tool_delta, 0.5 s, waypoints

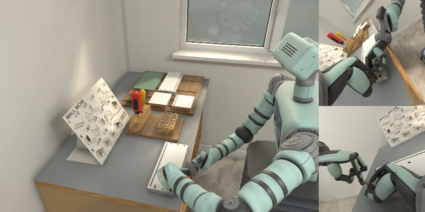R 32 875 763, -35 22 -91, -93 4 37, 0, tips 15 30 91, 16 46 91, 5 37 57. L 28 859 745, 0 100 0, 10 0 -100, 0, tips 18 -37 68, 14 -41 105, 5 -36 62. Base. Camera 912, -1 52 85, 100 2 0

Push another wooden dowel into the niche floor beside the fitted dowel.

R499500501500500500501t501503499i501497498m500499499 L503494500500500500500t500499500i500500501m500500501 B500500500
